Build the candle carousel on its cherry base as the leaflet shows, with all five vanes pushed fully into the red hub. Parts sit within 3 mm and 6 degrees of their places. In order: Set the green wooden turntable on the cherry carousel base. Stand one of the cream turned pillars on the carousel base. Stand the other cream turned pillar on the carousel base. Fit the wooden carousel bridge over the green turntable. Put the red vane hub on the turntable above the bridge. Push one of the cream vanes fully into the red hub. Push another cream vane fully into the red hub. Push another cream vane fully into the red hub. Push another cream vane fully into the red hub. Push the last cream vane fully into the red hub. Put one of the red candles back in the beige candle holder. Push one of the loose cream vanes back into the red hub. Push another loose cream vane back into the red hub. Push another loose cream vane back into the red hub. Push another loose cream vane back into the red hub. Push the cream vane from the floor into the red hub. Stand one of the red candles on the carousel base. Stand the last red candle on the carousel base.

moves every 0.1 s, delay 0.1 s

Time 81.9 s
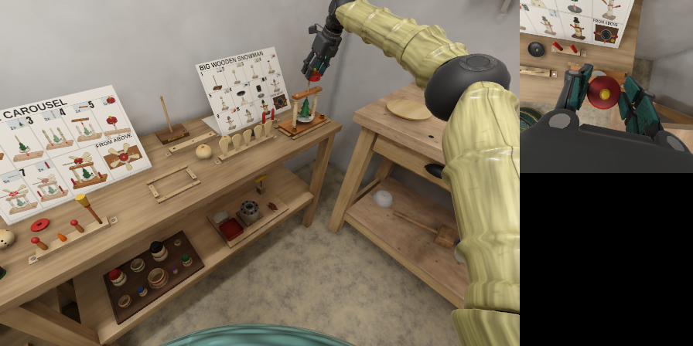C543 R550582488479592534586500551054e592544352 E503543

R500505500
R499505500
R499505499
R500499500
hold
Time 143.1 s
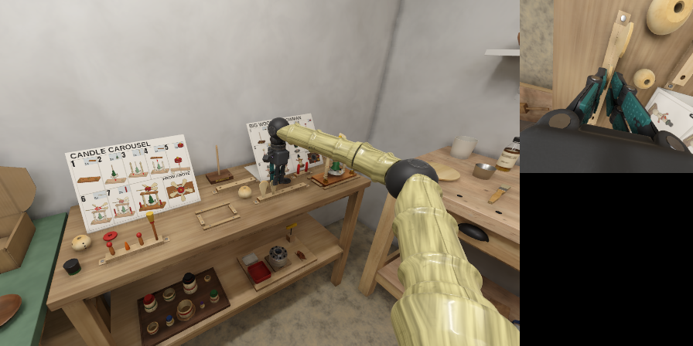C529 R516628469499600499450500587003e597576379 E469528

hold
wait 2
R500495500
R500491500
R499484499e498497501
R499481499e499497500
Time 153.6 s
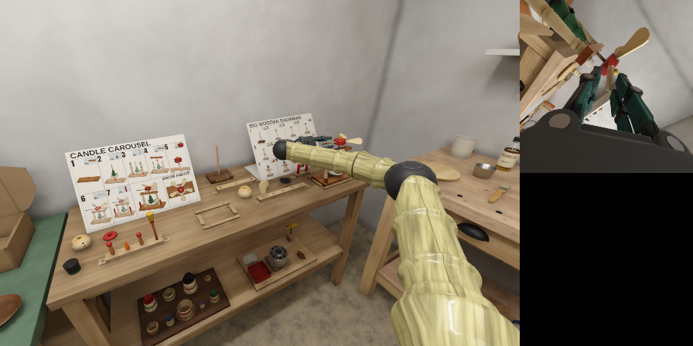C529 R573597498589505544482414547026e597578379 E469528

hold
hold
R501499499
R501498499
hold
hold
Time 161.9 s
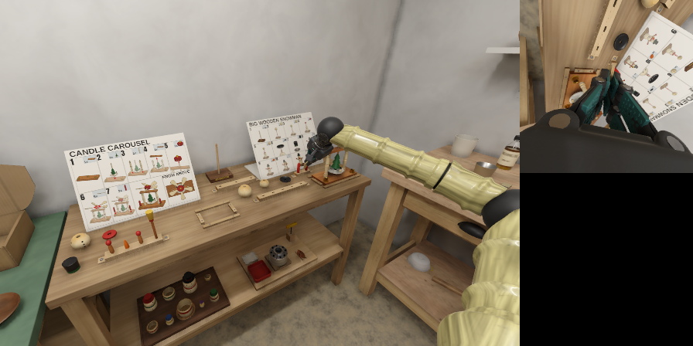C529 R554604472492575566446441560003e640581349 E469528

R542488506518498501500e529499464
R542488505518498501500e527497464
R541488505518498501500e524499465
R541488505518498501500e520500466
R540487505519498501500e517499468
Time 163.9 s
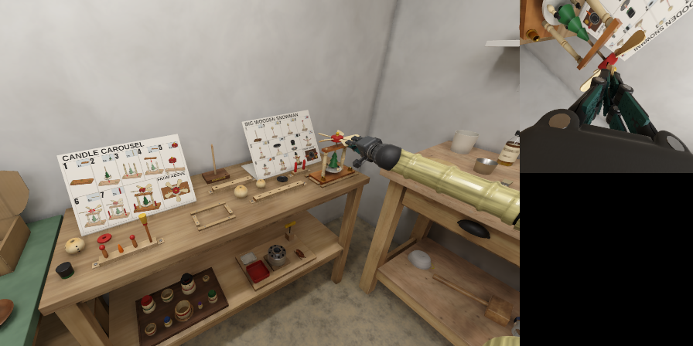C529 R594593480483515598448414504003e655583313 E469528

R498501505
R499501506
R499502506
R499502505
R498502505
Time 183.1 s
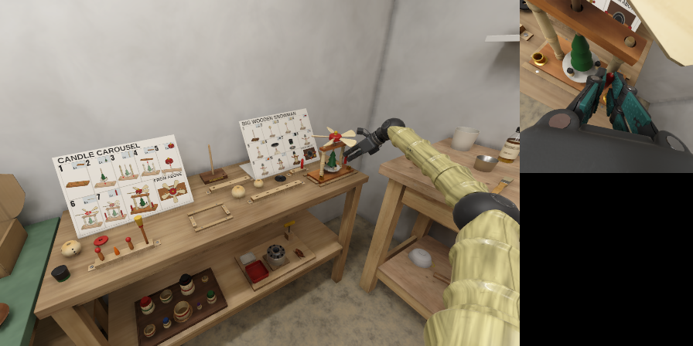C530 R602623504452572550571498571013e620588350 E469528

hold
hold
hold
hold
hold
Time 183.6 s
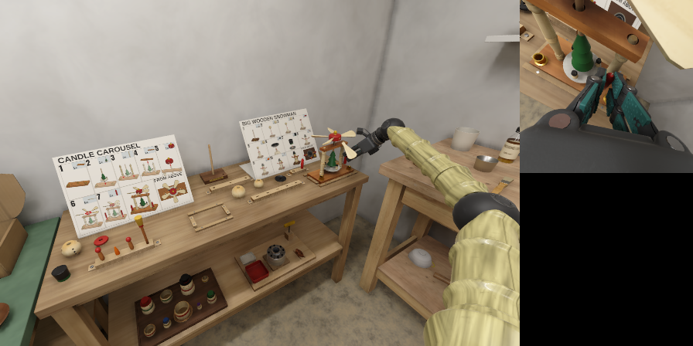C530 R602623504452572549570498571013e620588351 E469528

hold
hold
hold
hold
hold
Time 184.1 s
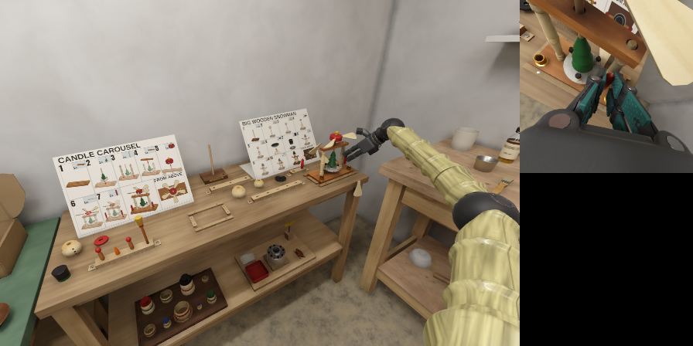C530 R602623504452572549570498571013e620588351 E469528

hold
hold
hold
hold
hold
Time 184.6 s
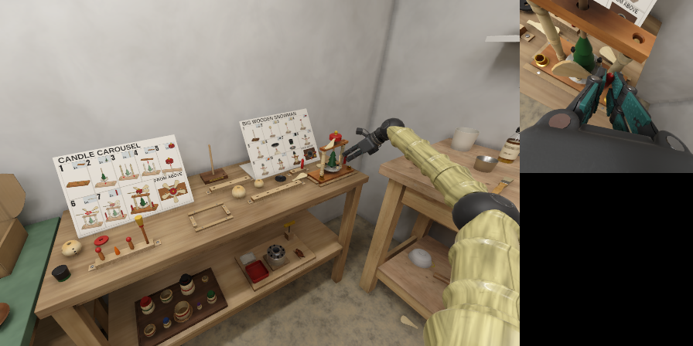C530 R601623504452572549570498571013e620588351 E469528

hold
hold
R479493497
hold
hold
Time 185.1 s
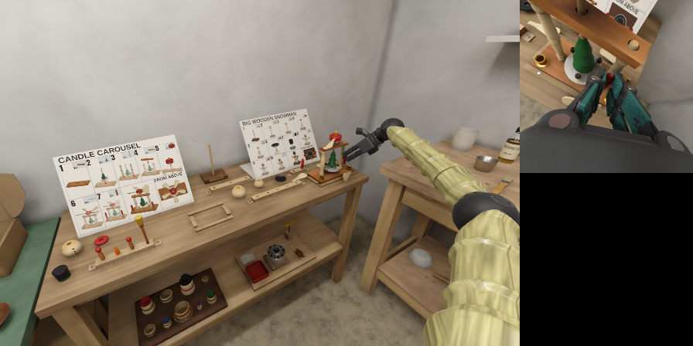C530 R601622504452572549570498571013e620588351 E469528

R479494497
hold
R480494497
hold
R481494498
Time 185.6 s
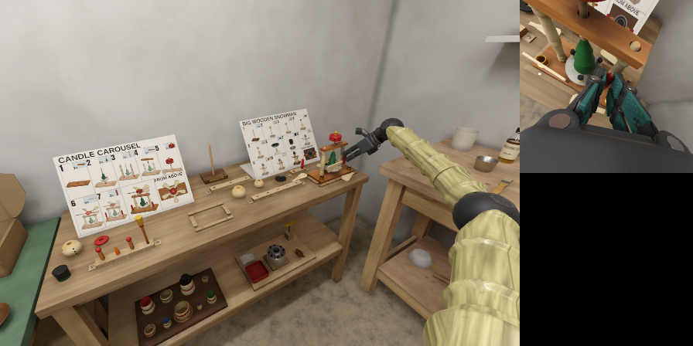C530 R601622504451572549570498572013e621588351 E469528

R481494498
hold
R481494497
hold
hold
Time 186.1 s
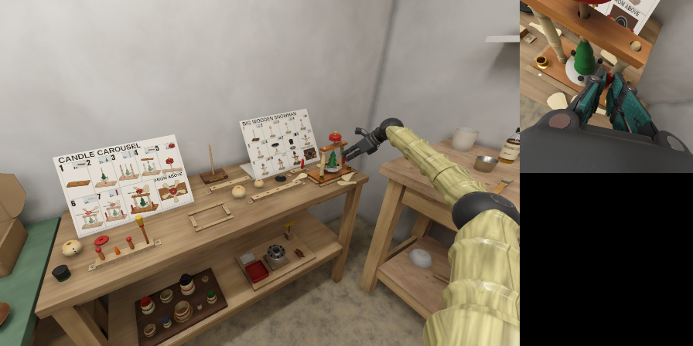C530 R600622504451572549570498572013e620588351 E469528

R485493494
R489490489
R494486481
R495483474
R496482471
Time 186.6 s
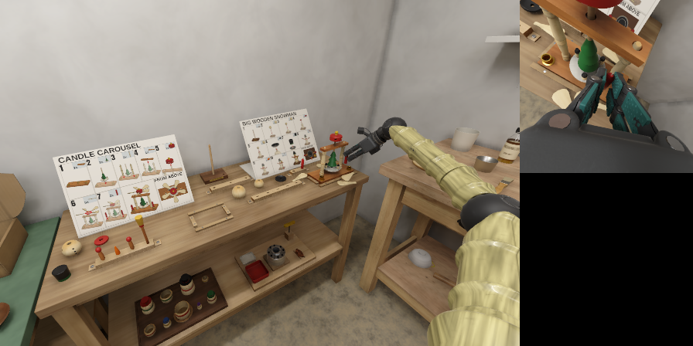C530 R602620500452572549570498572013e625587347 E469528

R496483470500498500500
R495486468500500500500
R494488467499502500500
R492490467499503500500
R488493466499504500500
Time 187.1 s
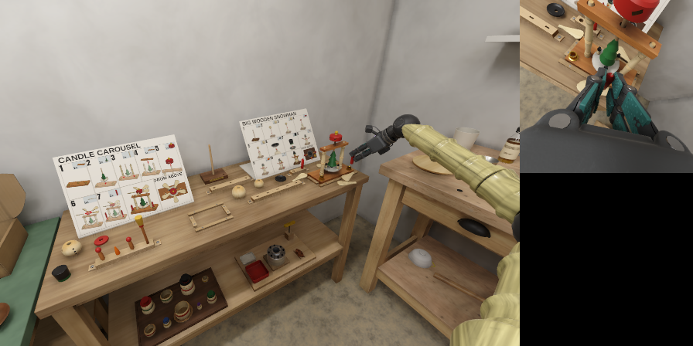C530 R602612483453572551570496571013e639583331 E469528

R485495465499504501500
R483495465499504501500
R481496468499505500500
R479497471499505500500e507491485
R476498474498505501500
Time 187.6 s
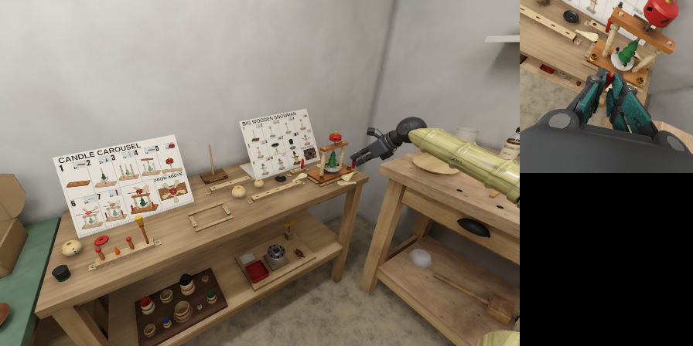C530 R596608465458572556577496564013e649577314 E469528

R474498476498505501500
R472498480499505500500
R470499484499505500500
R468500487500505500500
R466500490500505500500
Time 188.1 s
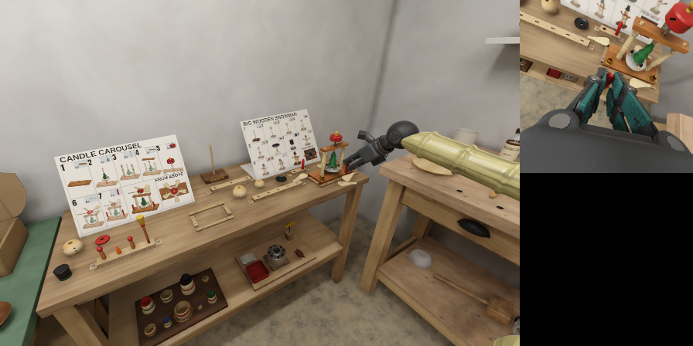C530 R584607453464572559584497555013e654573308 E469528

R465500491499505501500
R465500492499505501500
R467501492500505500500e496500508
R467501492500506500500
R467501491499506501500
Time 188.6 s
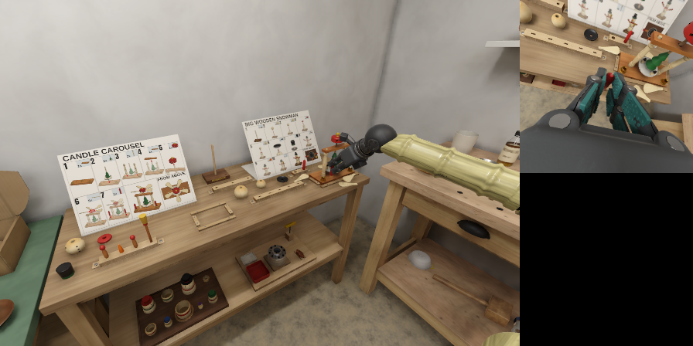C529 R568605449470572563589497546013e654575315 E469528

R468501492499506501500
R468501493500506500500
R468501493500505500500
R469502493500505500500
R470502492500506501500
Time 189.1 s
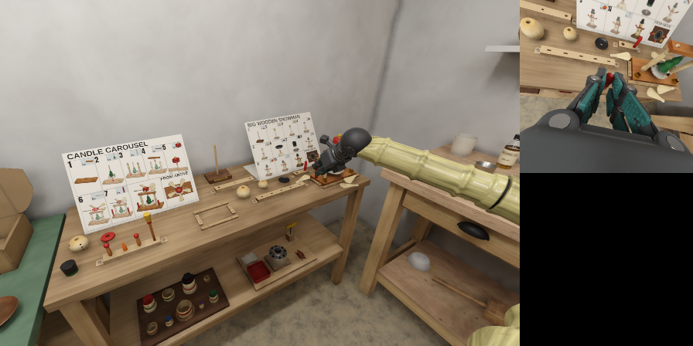C529 R553604446477572566594497535013e653579327 E469528

R470501493500507501500
R470500493500506500500
R470500493500506500500
R468499491500506500500
R468497490500505500500
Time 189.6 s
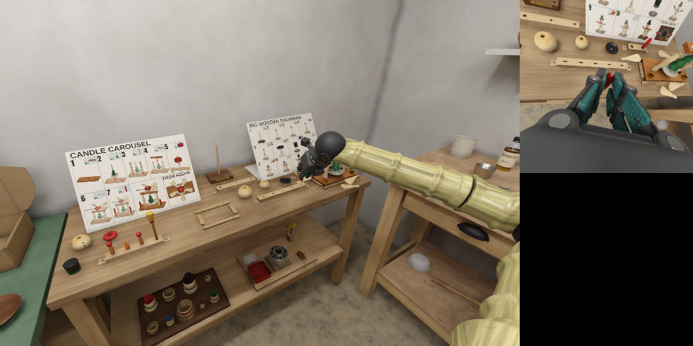C529 R538604443485572568597498524013e647584340 E469528

R469497491500505500500e479512523
R473497492500505500500e480511521
R478499494500504500500e483509517
R484499496500503500500
R488500496500502500500
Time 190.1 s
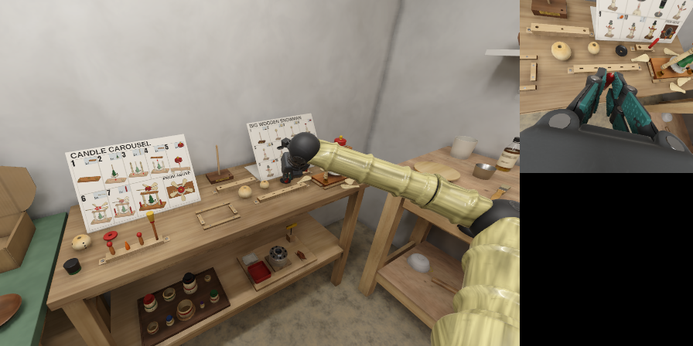C529 R523603439491572569599498515013e637589352 E469528

R491499497
R494499498
R497499499500501500500
hold
hold
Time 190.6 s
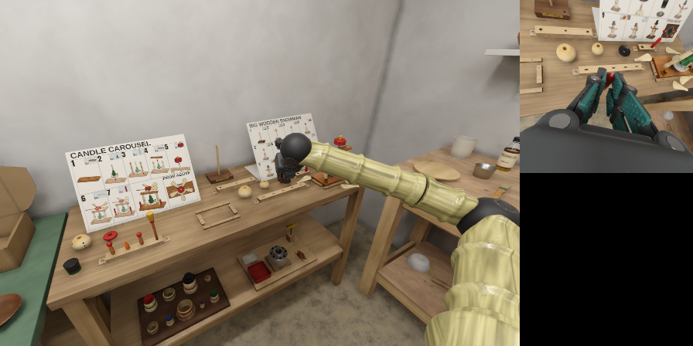C529 R519603438493572569599498512013e633590356 E469528

hold
hold
hold
B502500497
B510500488
B520499474
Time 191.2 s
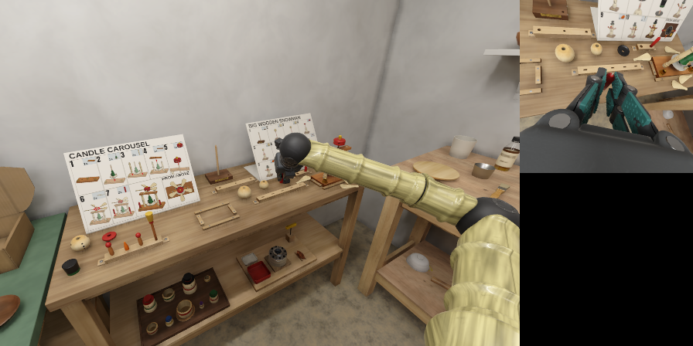C529 R519603438493572569599498512013e632591356 E469528

R500501501 B530499461
R502500500 B539498452
B547497442
R500500500 B553497435
B557496431
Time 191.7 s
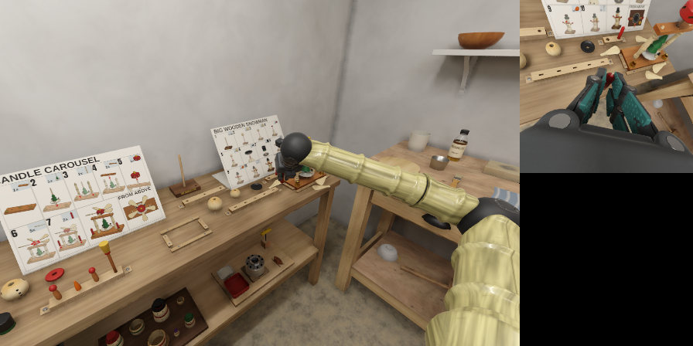C529 R519603438493572569599498512013e631590356 E469528

R500501500 B559496427
B559496427
B557496430
B553496435
B548497442
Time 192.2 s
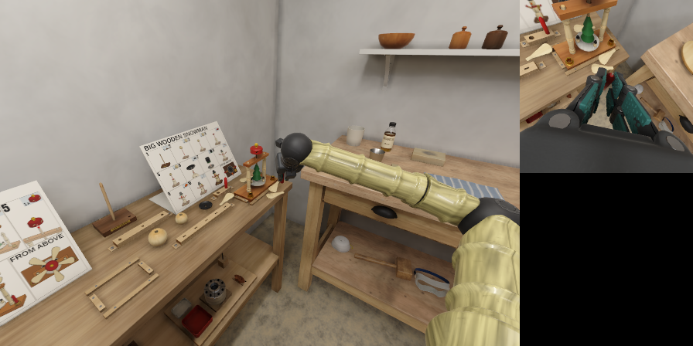C529 R520603437493572569599498512013e631590356 E469528

R500498499 B540498452
B531498463
R499498498 B521499475
R498498498 B510499489
hold
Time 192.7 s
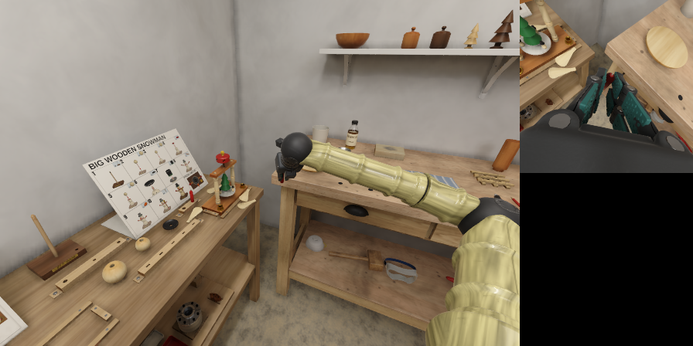C529 R519603438493572569599498512013e633590355 E469528

R498498498
hold
hold
hold
hold
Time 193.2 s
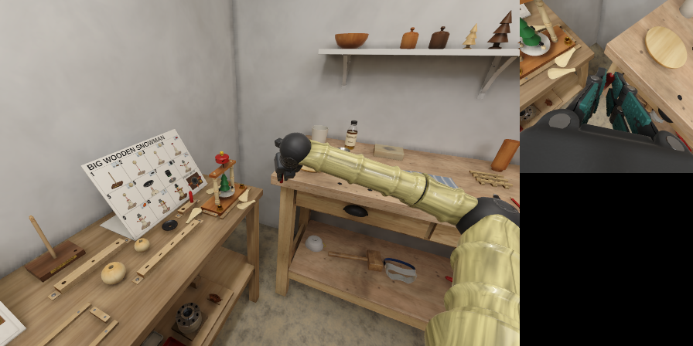C529 R519603438493572569599498512013e633590356 E469528

hold
hold
hold
R498499505500499500500
R495499512
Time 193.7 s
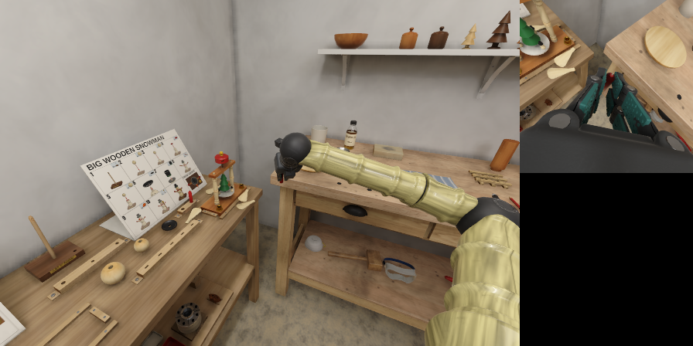C529 R519603438493572569599498512013e633590356 E469528

R491500522500497500500
R489500531500496500500
R487500536500495500500
R486500538500495500500e479508516
R486499539501495500500e478508516
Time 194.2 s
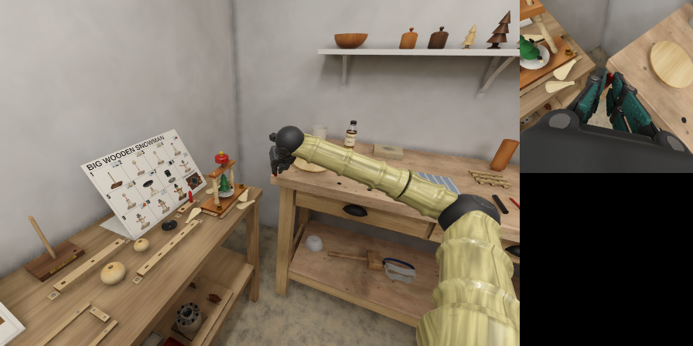C529 R513603453488573567598498519013e626592361 E469528

R486500539501495500500e480506514
R486499539501495501500e479505514
R486499539501495501500e478504514
R486499539500495500500e475504515
R486499539500495500500e474502515
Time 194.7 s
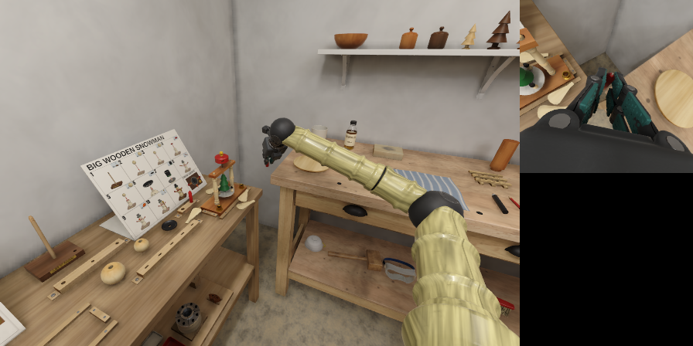C529 R506603476481573566596499528013e613595370 E469528

R486499539501495500500e472504515
R486498539501495500500
R486500539501495500500
R486500538501495500500
R486499538501495500500
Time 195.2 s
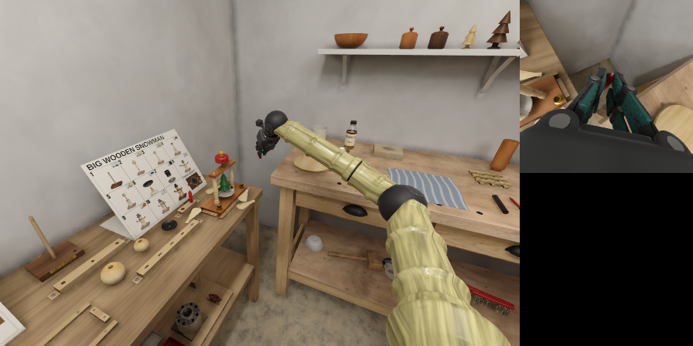C529 R498603498475573563593499538013e597596379 E469528

R487499538501495500500e463499514
R488499535501496500500
R489499531501496501500
R491498524501497500500
R493499518501498500500
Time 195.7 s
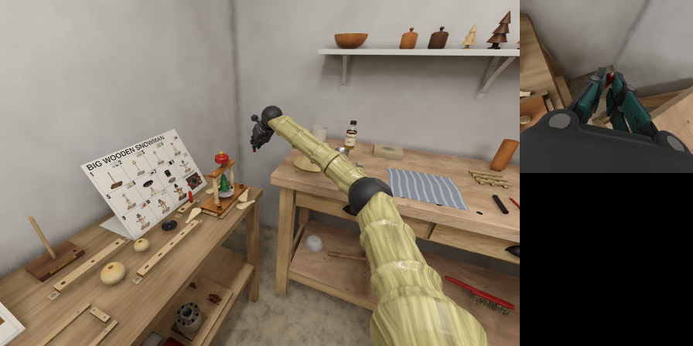C529 R492603517469573560589500546013e577594386 E469528

R495499512
R497499507500499500500
R499499503
hold
hold
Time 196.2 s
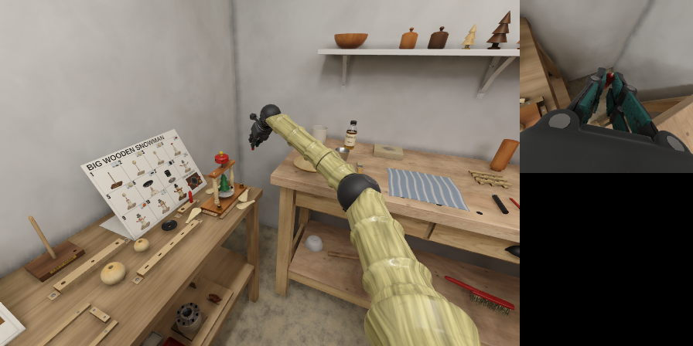C529 R490603522467573560588500548013e570592388 E469528

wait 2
R501500498499500499500
R503502495496501498500
R506505491492502496500
R509508488489502495500
R511511486487502494500
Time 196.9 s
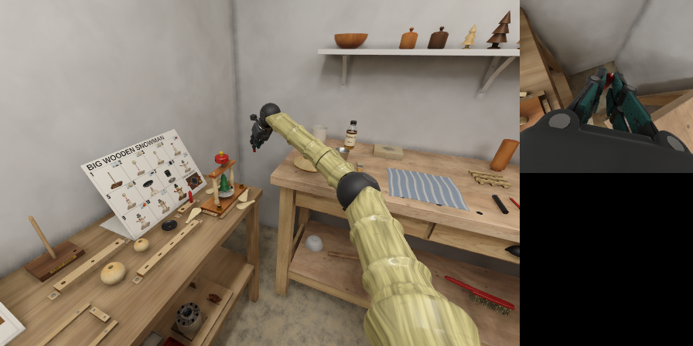C529 R492605519471579554589500546013e569591388 E469528

R513512485486502493500
R513512485485502492500
R513511484485502492500
R512510484486503493500
R511509486487503494500
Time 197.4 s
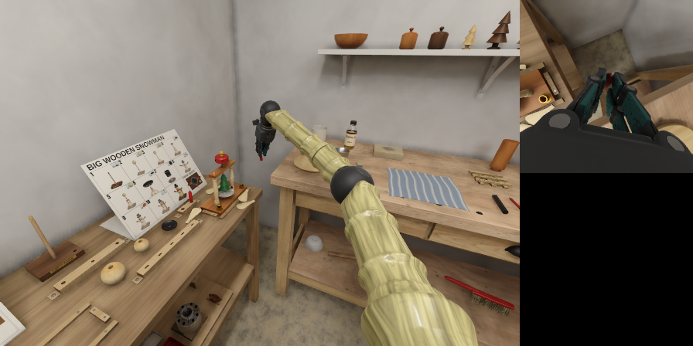C529 R500612512484593532590500543013e564587389 E469528

R509508489489502495500
R507506491491501495500
R504504493494501496500
R502501496497501498500
R502500498
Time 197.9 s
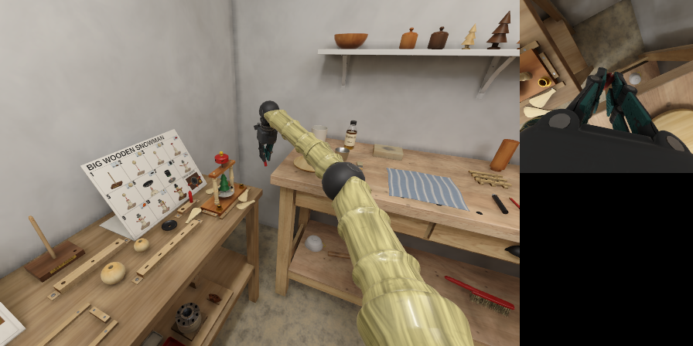C529 R504616507493598517592500540013e558584390 E469528

hold
hold
hold
hold
R496499493
R492500485501499501500e517513498
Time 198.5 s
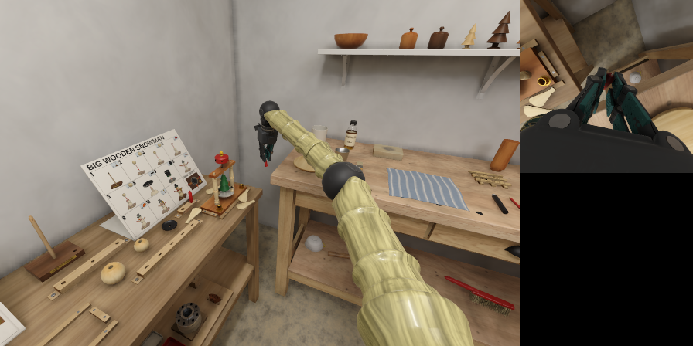C529 R504616506493598516592500540013e558584390 E469528

R486501474503498502500
R480503464504498503500
R477503458505498503500
R475503455504497503500
R474504454504497504500e528516491
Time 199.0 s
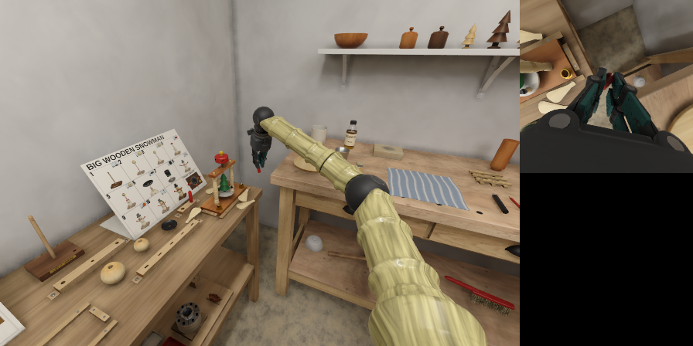C529 R494617489489596525591499542013e575592386 E469528

R474504454504498504500e524516491
R474504455504498504500
R474504455505497503500
R474503454505497503500
R474503454504497503500e510509495
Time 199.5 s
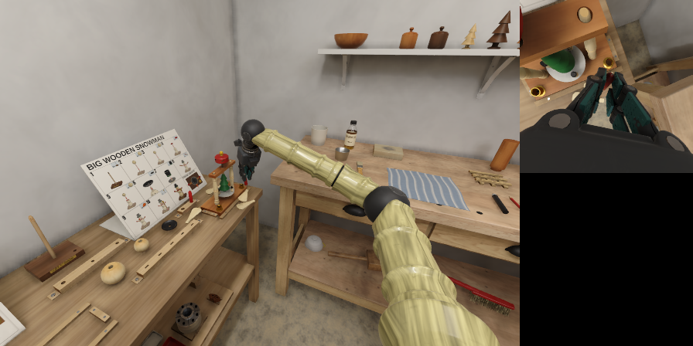C529 R481620464482592534589500546013e588599382 E469528

R474504454504497503500e509510495
R474505455505498503500e507508496
R474504456505498503500e502507498
R473503457505498503500e500507499
R470503463505497503500e492507502
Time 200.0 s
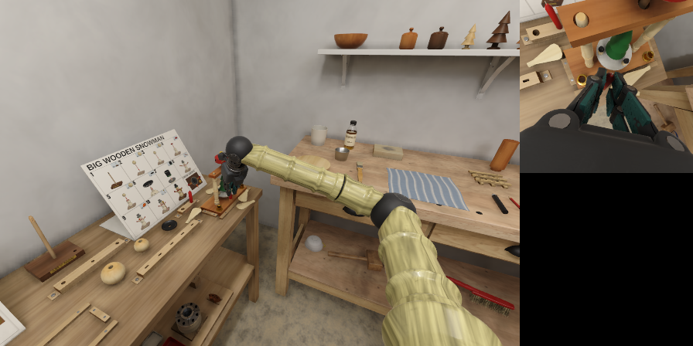C529 R467622439476587542587500550013e593603380 E469528

R468502471505497503500e487507504
R464501481505498503500e481507506
R461500489505498503500e473506508
R457499498505498503500e468506509
R454499505505497504500e465508508
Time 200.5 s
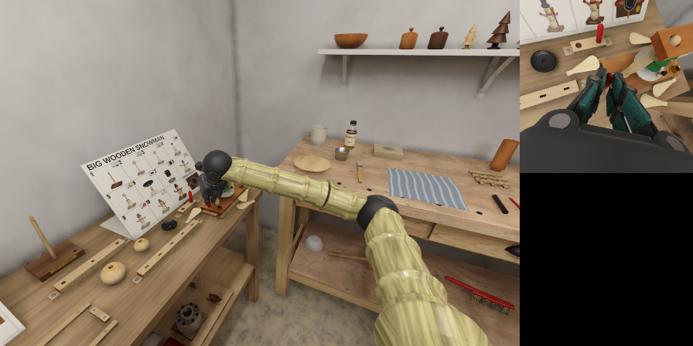C529 R448622427469582549585500553013e584606382 E469528

R452498510506497504500
R453499513506498503500
R459502512505498503500
R470506509504499502500
R485509505503499501500
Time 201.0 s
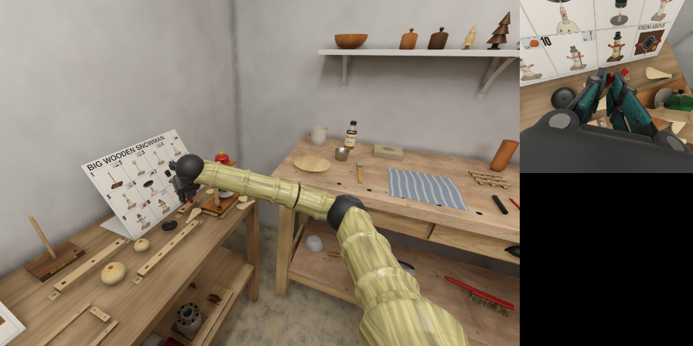C529 R424623433463575554582500557013e564609386 E469528

R495510501e497508499
R500506500
R501502500
hold
hold
R500501500
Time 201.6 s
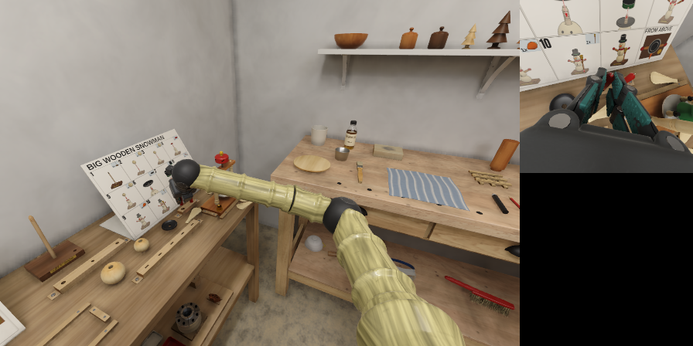C529 R422626434462574555582499557013e560611386 E469528

R500503500
R499504500
R499505501
R500505501
R500505501
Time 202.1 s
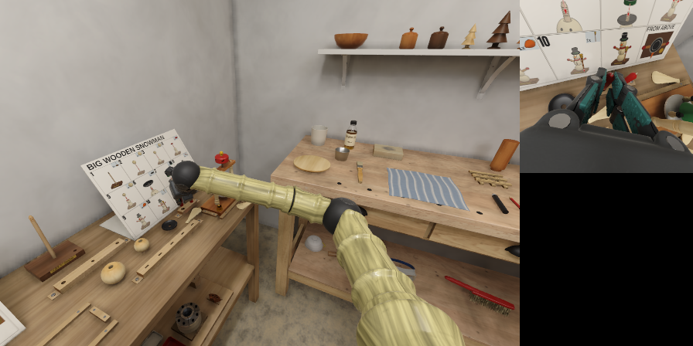C529 R421628434462574555582499557013e560612386 E469528

R500505500500500501500
R500505500
R500505501
R499505500
R499505499
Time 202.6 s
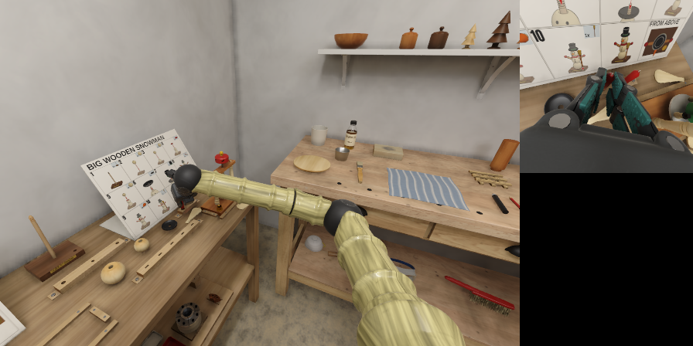C529 R422631435461574555582500557013e561613386 E469528

R500505499
R500506500
R500507499
R499506499
R500505499
